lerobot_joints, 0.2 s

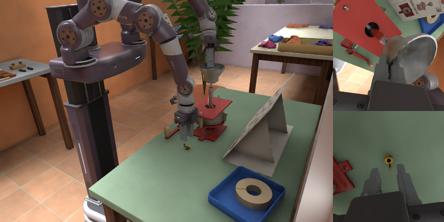R joints -17 55 38 67 1 19 35, 458 -67 68, 1 1 -100, -31 -95 -1, 29. L joints 10 12 44 88 53 39 -26, 479 152 310, 24 -47 -85, 40 -75 52, 7. Torso joints 844. Base. Camera 803 -874 622, -43 79 -44, 89 46 -4
{"right_j1.pos": -16.9, "right_j2.pos": 55.2, "right_j3.pos": 38.0, "right_j4.pos": 66.7, "right_j5.pos": 0.6, "right_j6.pos": 19.5, "right_j7.pos": 34.6, "right_grip.pos": 31, "left_j1.pos": 10.3, "left_j2.pos": 12.0, "left_j3.pos": 44.3, "left_j4.pos": 88.1, "left_j5.pos": 53.2, "left_j6.pos": 38.7, "left_j7.pos": -26.2, "left_grip.pos": 8, "t1.pos": 843.8, "forward.pos": 0.0, "left.pos": 0.0, "turn_left.pos": 0.0}

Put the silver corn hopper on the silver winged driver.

{"right_j1.pos": -16.9, "right_j2.pos": 55.4, "right_j3.pos": 37.9, "right_j4.pos": 66.5, "right_j5.pos": 0.6, "right_j6.pos": 19.8, "right_j7.pos": 34.5, "right_grip.pos": 31, "left_j1.pos": 10.4, "left_j2.pos": 12.0, "left_j3.pos": 44.3, "left_j4.pos": 88.1, "left_j5.pos": 53.3, "left_j6.pos": 38.8, "left_j7.pos": -26.3, "left_grip.pos": 0, "t1.pos": 843.8, "forward.pos": 0.0, "left.pos": 0.0, "turn_left.pos": 0.0}
